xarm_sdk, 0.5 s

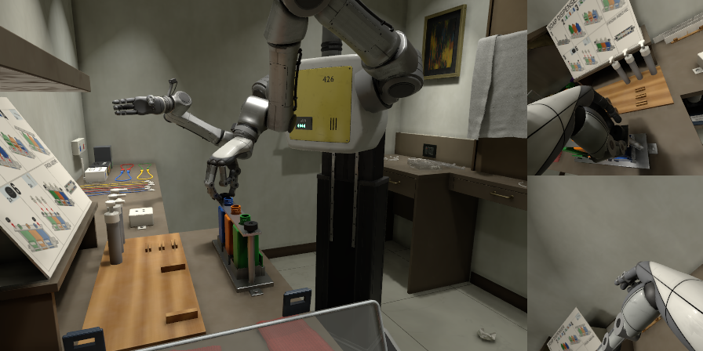R 410 -561 375, 76 65 -3, 65 -76 -9, 104, tips 9 -10 133, 25 112 135, 7 113 135, -11 113 131. L 443 -81 140, 0 0 -100, -100 7 0, 32, tips 15 -27 134, 26 -75 135, 6 -75 135, -11 -44 71. Base. Camera 1033 572 361, -74 -65 -20, -66 75 -1
right.set_servo_cartesian([410.2, -561.0, 375.0, -111.7, -84.6, -27.8])
right.set_gripper_position(850)
right.move_thumb(8.8, -10.0, 133.1)
right.move_index(24.9, 112.2, 134.9)
right.move_middle(6.5, 112.7, 135.3)
right.move_ring(-11.4, 113.1, 131.3)
left.set_servo_cartesian([442.7, -80.7, 140.0, 179.9, 0.0, -93.9])
left.set_gripper_position(261)
left.move_thumb(14.7, -27.0, 134.2)
left.move_index(25.6, -74.9, 135.4)
left.move_middle(6.3, -75.1, 135.4)
left.move_ring(-10.6, -43.5, 71.2)
base.move(0.0, 0.0, 0.0)

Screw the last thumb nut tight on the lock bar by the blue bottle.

right.set_servo_cartesian([410.3, -560.8, 375.1, -111.8, -84.7, -27.6])
left.set_servo_cartesian([442.3, -78.5, 141.4, 179.9, 0.0, -94.9])
left.set_gripper_position(168)
left.move_thumb(15.7, -32.0, 134.2)
left.move_index(25.6, -68.3, 135.5)
left.move_middle(6.8, -68.5, 135.4)
left.move_ring(-10.6, -43.9, 70.4)
